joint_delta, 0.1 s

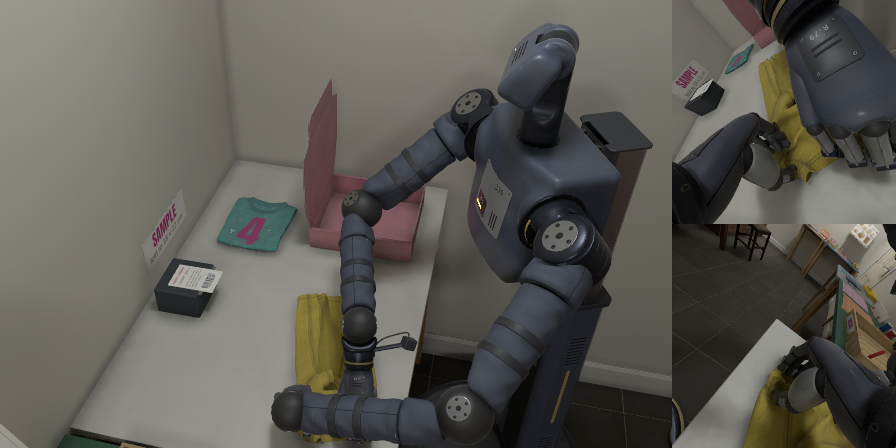R joints 53 1 -91 77 52 -44 12, 408 195 17, -8 3 -100, 34 94 0, 29, tips 15 24 125, 21 68 126, 4 68 125, -12 68 122, -28 69 109. L joints 53 34 -70 64 103 -67 -78, 529 163 19, -8 0 -100, 9 100 -1, 27, tips 15 -25 124, 21 -67 125, 4 -68 125, -13 -69 121, -28 -72 110. Torso joints 728. Base. Camera 639 1026 1264, -15 -76 -63, -98 19 0

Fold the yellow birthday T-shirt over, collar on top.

R497500499495500505497490t501506500i500494500m500495500r500494500l500495500 L499498498495498499498493t500496500i500505500m500504500r500504500l501505500 B500500500
